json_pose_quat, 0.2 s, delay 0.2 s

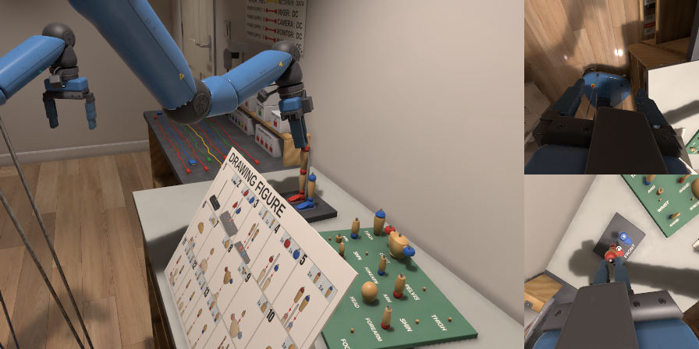R 462 -606 966, -9 -24 -97, -94 34 0, 14. L 512 13 980, 0 0 -100, 0 -100 0, 94. Base. Camera -553 -503 1325, 91 0 -41, 1 -100 3
{"right": {"position": [0.462, -0.606, 0.966], "rotation": [0.106, 0.569, -0.812, 0.075], "gripper": 0.014}, "left": {"position": [0.512, 0.013, 0.980], "rotation": [0.000, 1.000, 0.000, 0.000], "gripper": 0.094}, "base": [0.000, 0.000, 0.000]}

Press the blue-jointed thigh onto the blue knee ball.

{"right": {"position": [0.459, -0.609, 0.981], "rotation": [0.105, 0.578, -0.806, 0.076]}, "left": {"position": [0.512, 0.013, 0.981]}}
